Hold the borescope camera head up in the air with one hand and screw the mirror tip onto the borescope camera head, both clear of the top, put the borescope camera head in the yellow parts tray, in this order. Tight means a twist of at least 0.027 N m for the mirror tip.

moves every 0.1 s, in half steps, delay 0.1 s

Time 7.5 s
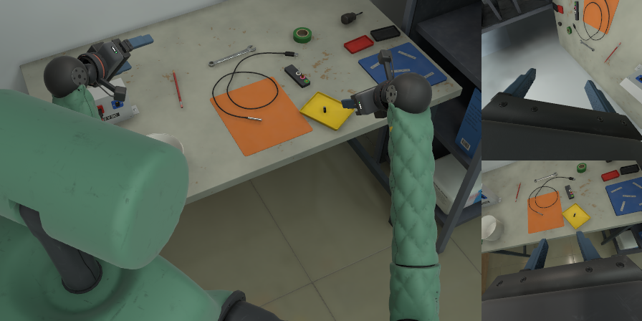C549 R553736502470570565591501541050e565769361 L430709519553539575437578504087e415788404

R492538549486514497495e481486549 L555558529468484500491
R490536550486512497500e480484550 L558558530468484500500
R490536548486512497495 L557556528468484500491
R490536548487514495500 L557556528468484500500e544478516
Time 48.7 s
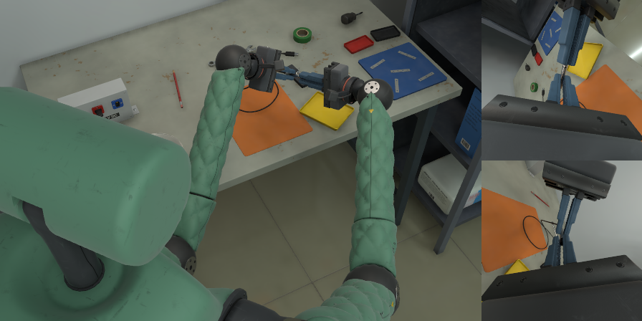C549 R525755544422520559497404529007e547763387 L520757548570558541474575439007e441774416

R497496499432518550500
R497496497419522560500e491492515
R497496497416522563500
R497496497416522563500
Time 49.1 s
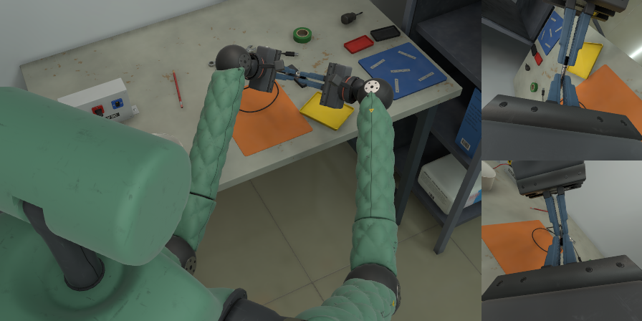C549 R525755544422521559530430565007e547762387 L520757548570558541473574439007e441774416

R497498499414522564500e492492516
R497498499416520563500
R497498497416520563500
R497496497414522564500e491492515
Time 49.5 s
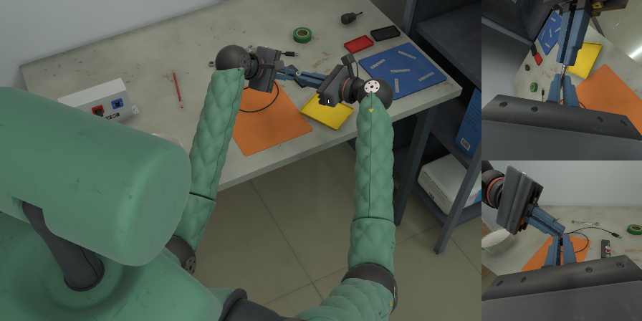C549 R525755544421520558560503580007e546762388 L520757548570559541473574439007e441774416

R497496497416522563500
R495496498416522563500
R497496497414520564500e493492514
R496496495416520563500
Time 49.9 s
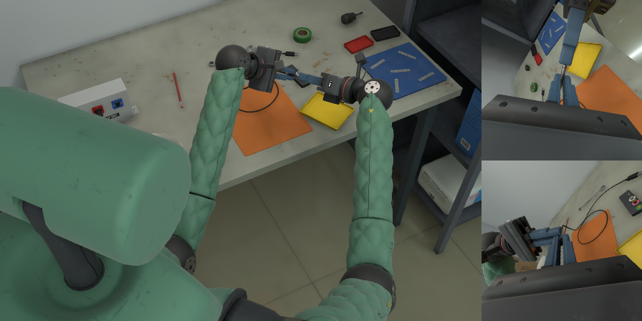C549 R525755544422520559551575542007e546763388 L520757548570559540473574439007e441774416

R494498496416520563500
R497496497416520563500e489490515
R497496497416520563500
R495496498414522564500
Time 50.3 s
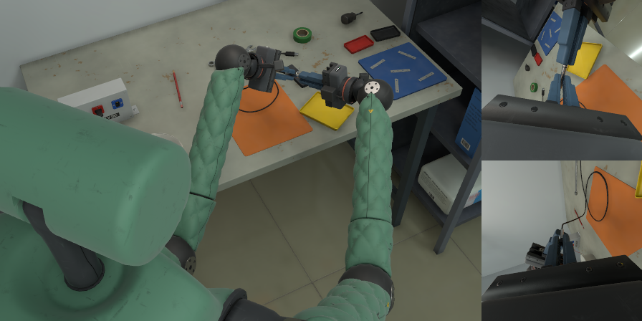C549 R525755544422520559508597479007e544763388 L520757548570558540473574439007e441774416

R497496497418520562500e491492515
R497496497414520564500
R497496497416520563500
R497494497416520563500e490492517
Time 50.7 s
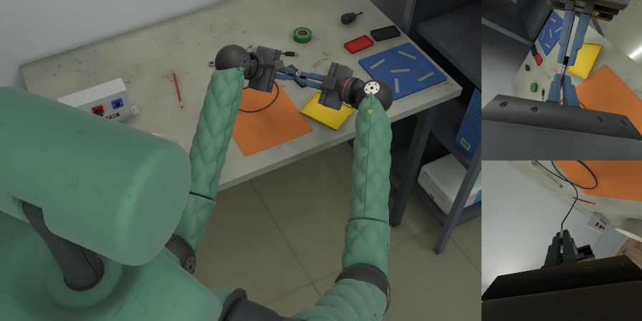C549 R525756544422520559459556428007e543764388 L520757548570558540473574439007e441774416

R497494497416520563500
R495494498416522563500
R497496499416522563500e490490517
R497496499414520564500
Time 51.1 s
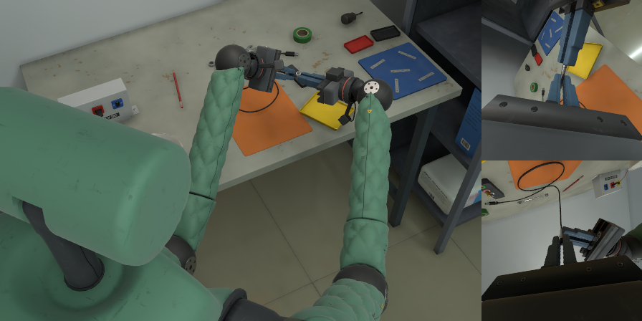C549 R525755544422520560437478425007e542764388 L520757548570558540473574439007e441774416

R497496497420520562519
R497496497451512538500e492490516
hold
R497496499
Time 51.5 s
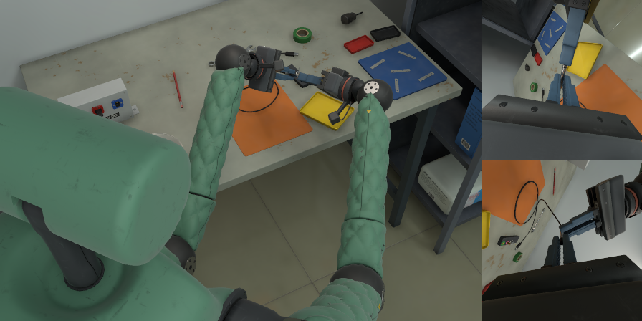C549 R525755544422520559450423461007e540764389 L520757548570559540473574439007e441774416

hold
hold
hold
hold
R518490482500500500503
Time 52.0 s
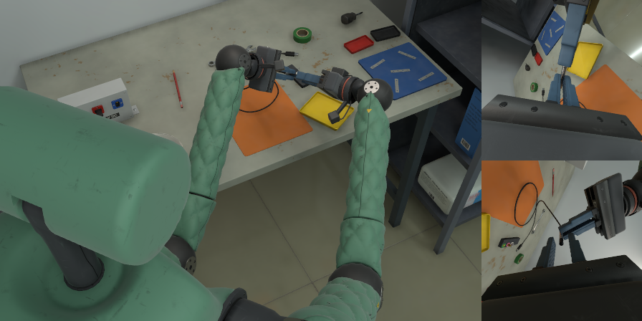C549 R525755544422520559451422461026e540764389 L520757548570558541473575439007e441774416

R537486465499502498506 L499498498
R552484452493510488500 L511504500493496505500
R553484450489516479504e537510463 L522512502486492512500
R550484453489516479500e489518483 L527514502483490516500
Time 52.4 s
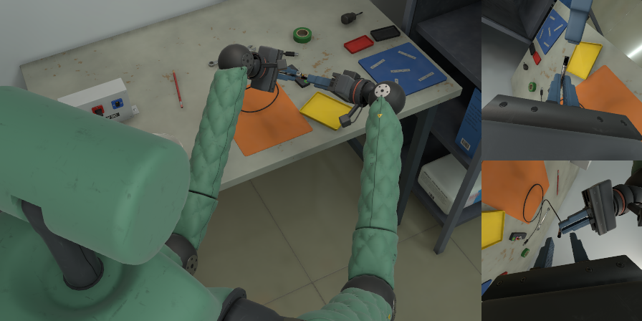C549 R534753536426527562444424467036e545766383 L522758549568562540473572436007e442773416

R538484460490514480500e414524516 L523514503482490514500e507474543
R530488464490514482504e379520533 L519518505482490514500e491476551
R530488457489516479500e384510533 L520520507481488517500e507466549
R542484446485518474504e399504529 L533522501476486521500e532454545
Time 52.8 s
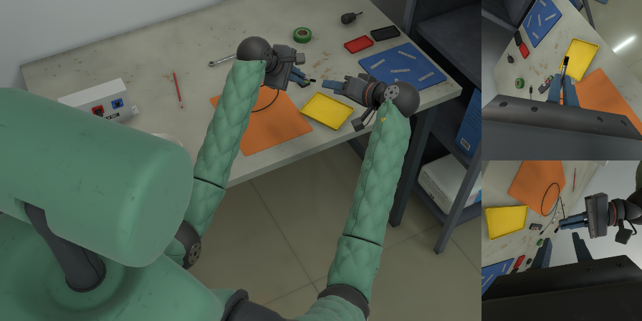C549 R543751527439542567430431480040e532772382 L527763550557574535471558424007e444769423

R548482439485520474500e423498523 L539522499474486522500
R548480434485522474503e443498515 L539524501474486522500
R544478434485520474500e459498511 L538524502474486522500
R541478437485520474503e473498507 L535524501475486523500
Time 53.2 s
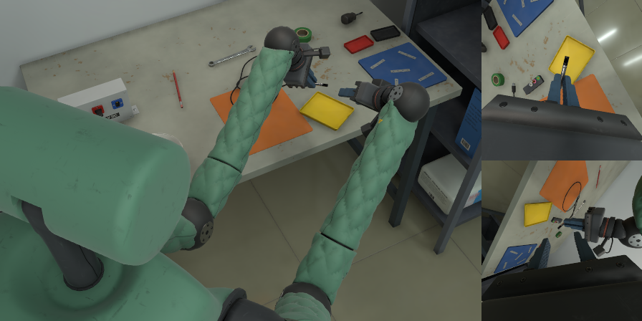C549 R555747513460560570416445499047e513774384 L536769550540588524472537412007e452759431

R533480445486518476500e484498504 L533524501474486522500
R528482452487514479500e493498503 L535524501474484522500
R514488472493508488500e500498504 L532524500474484522500
L534526499476486521500
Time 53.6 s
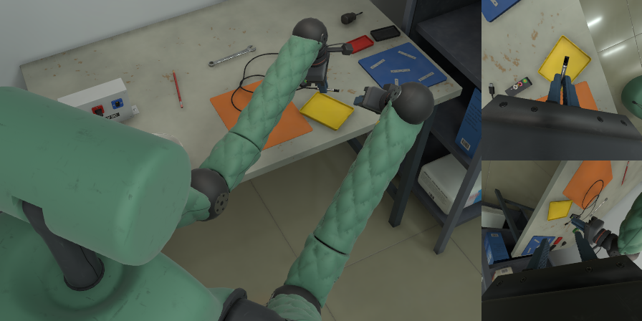C549 R562743502479571567409460514050e508775384 L544776551522597509478514403007e461744440

L534534499483490516500
L532546500490494508500
R495496498 L508550499496498502500
L482550499
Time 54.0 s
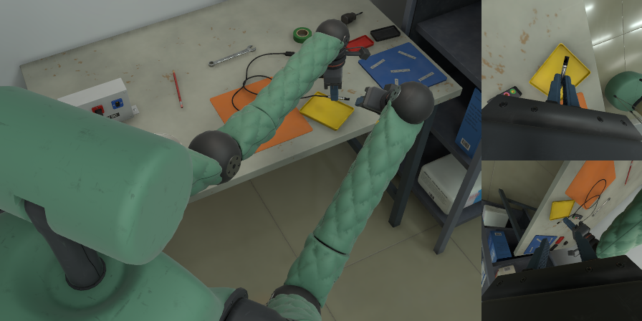C549 R563743502480571567409461515050e507775384 L552786552511599498484500401007e469725450

L468542500
L470530500500500500500
L480522498
L488518498
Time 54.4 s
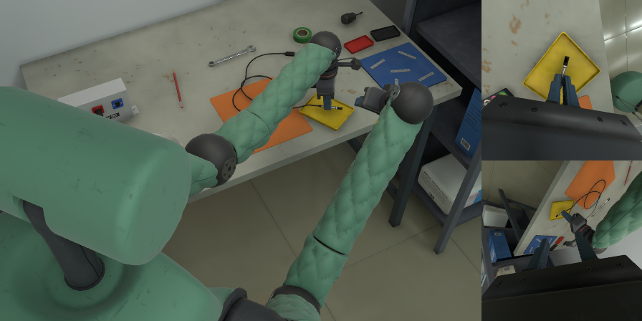C549 R562743502480571567409461515050e507775384 L547795552511599498484500401007e466728450

L495506498
hold
hold
hold
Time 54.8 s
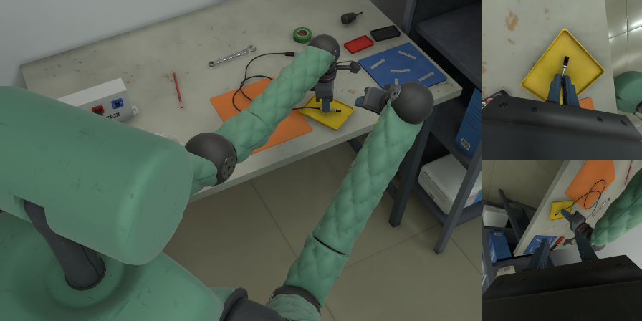C549 R562743502480571567409461515050e507775384 L547797553511599498484500401007e466727451

hold
L494496496500500500510
L494496496500500500505
hold
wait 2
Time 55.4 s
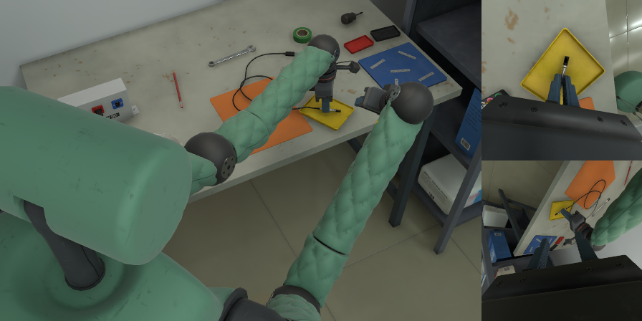C549 R562743502480571567409461515050e507775384 L547797553511599498484500401007e466727451

hold
hold
hold
L496496495500500500504
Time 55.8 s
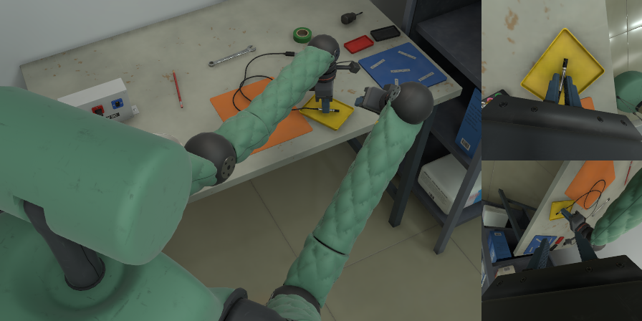C549 R562743502480571567409461515050e507775384 L547797553511599498484500401012e466727451

hold
hold
hold
L495494493502500499504
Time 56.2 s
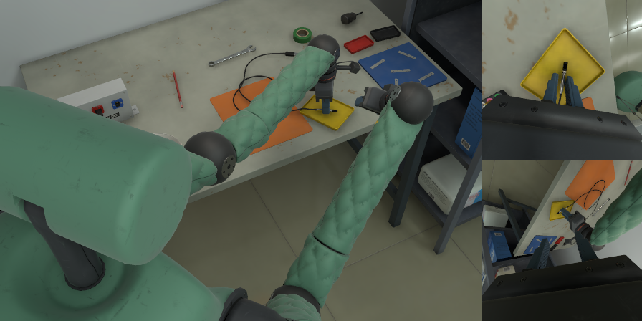C549 R562743502480571567409461515050e507775384 L547797553511599498484499401016e466727451

hold
L496496495500500500505
hold
L494494496500500500507
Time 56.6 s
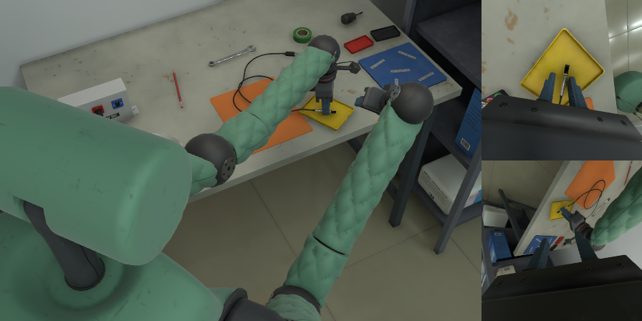C549 R562743502480571567409461515050e507775384 L547797553511599498484500401025e466728451

hold
hold
hold
L496482495
L496466495500500500504
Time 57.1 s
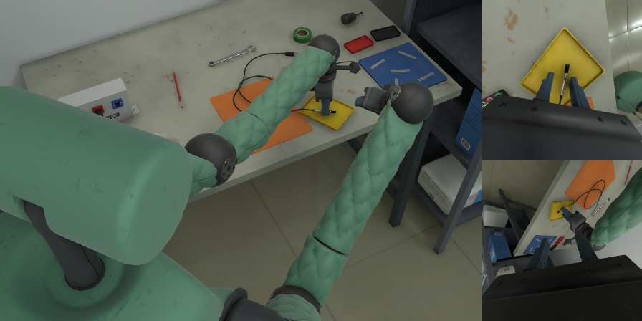C549 R562743502480571567409461515050e507775384 L547797553511599498484500401032e466728451

L493452494
L491442489499500498504
L487432484
L483428481
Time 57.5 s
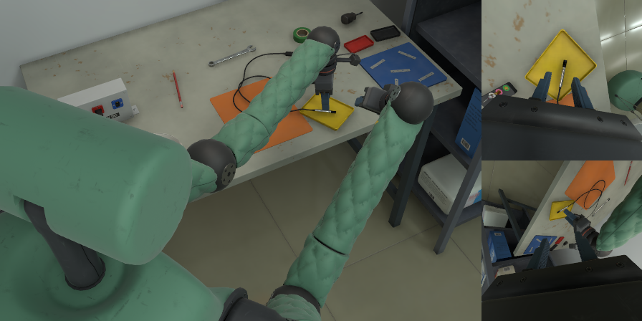C549 R562743502480571567409461515050e507775384 L546788552512599498484500401040e465731448

L483430479
L481438475
L482446477
L483456481
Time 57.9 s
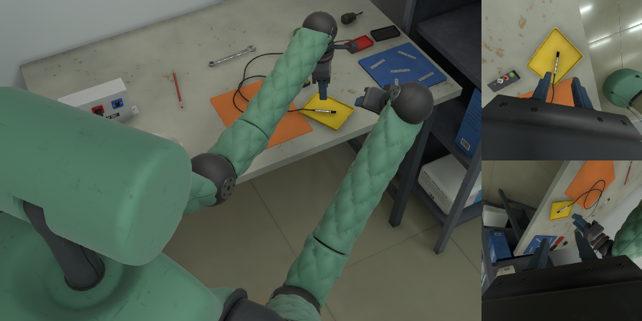C549 R562743502480571567409461515050e507775384 L542773547512599498484500401040e465737444

L488474488
hold
hold
hold
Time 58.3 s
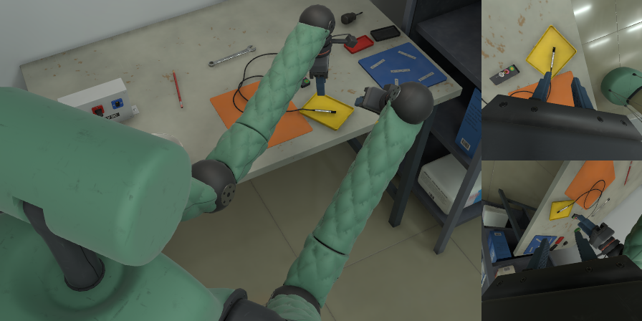C549 R562743502480571567409461515050e507775384 L540768545512599498484500401040e465739442

hold
hold
hold
hold
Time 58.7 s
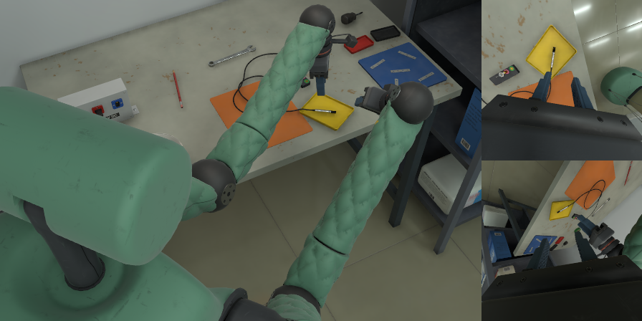C549 R562743502480571567409461515050e507775384 L540768545512599498484500401040e465739442

hold
hold
hold
hold
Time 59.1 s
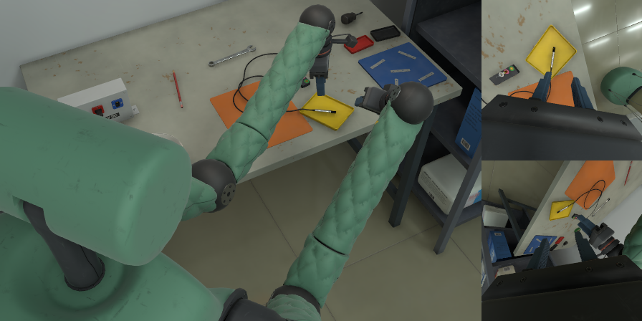C549 R562743502480571567409461515050e507775384 L540768545512599498484500401040e465739442

done
